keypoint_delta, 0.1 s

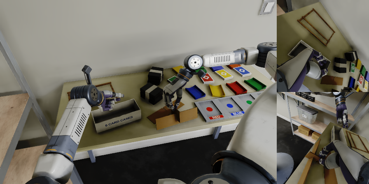R 142 597 615, 5 94 -32, -96 -4 -26, 0, tips 14 39 124, 24 51 125, 8 51 125, -10 43 56, -22 42 51. L -103 526 618, 79 39 48, 60 -67 -44, 17, tips 15 -31 124, 24 -63 126, 6 -63 125, -10 -40 66, -21 -39 59. Base. Camera 671, -2 63 78, 100 3 0

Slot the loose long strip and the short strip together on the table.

R500507500500500500500500500t504522490i497489495m497488493r500500500l500500500 L497499503498500500504496496t500499501i500501500m500500500r500500500l500500499 B500500500
